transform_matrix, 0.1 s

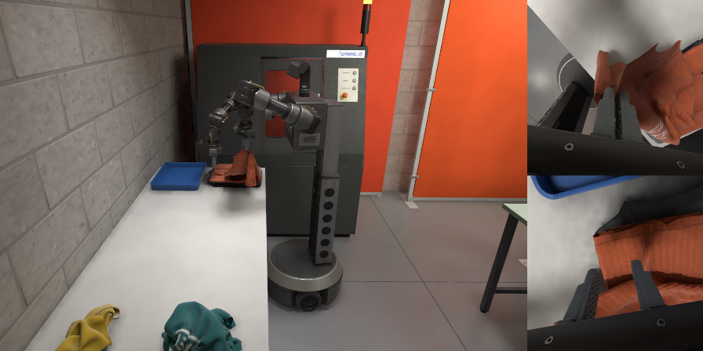R 582 -46 143, 0 0 -100, -9 -100 0, 38. L 394 123 299, 0 0 -100, 57 -82 0, 4. Base. Camera 477 2023 934, -9 -92 -39, -100 9 1
right matrix: 0.996 -0.086 -0.001 0.582 -0.086 -0.996 -0.001 -0.046 -0.001 0.001 -1.000 0.143; gripper: 0.038
left matrix: 0.821 0.571 0.004 0.394 0.571 -0.821 0.000 0.123 0.003 0.002 -1.000 0.299; gripper: 0.004
base: 0.000 0.000 0.000

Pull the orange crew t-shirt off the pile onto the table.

right matrix: 0.996 -0.086 0.003 0.585 -0.086 -0.996 0.000 -0.029 0.003 0.000 -1.000 0.130
left matrix: 0.820 0.572 0.003 0.393 0.572 -0.820 0.000 0.124 0.003 0.002 -1.000 0.300; gripper: 0.000
